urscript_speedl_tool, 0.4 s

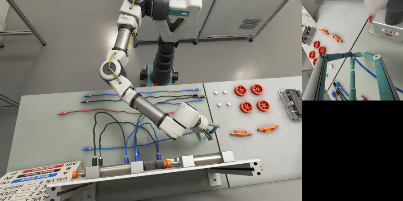R 343 810 163, 61 79 -6, -79 61 -8, 8, tips 0 -13 196, 9 6 198, -7 4 198. Base. Camera 904, 6 93 37, 100 -6 0

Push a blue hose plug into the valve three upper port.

speedl(in_tool([-0.006, -0.192, -0.128, 0.04, 0.29, 0.59]), a=5)
rq_move(174)
set_thumb([0.000, 0.005, -0.003])
set_index([-0.007, -0.005, -0.008])
set_middle([0.005, -0.002, -0.008])
set_base([0.000, 0.000, 0.000])
